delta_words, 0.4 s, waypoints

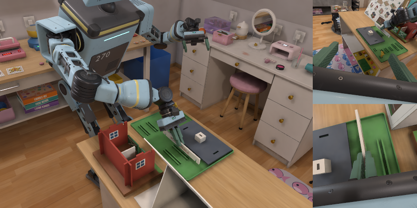R 124 730 773, 39 76 -52, -80 0 -60, 5. L 237 529 1291, 9 31 -95, -99 9 -7, 110. Base. Camera 1551, 2 57 82, 100 -4 0

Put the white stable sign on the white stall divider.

R left 110 up 98 near 24 tipaway 0 close 5 L right 0 B500500500
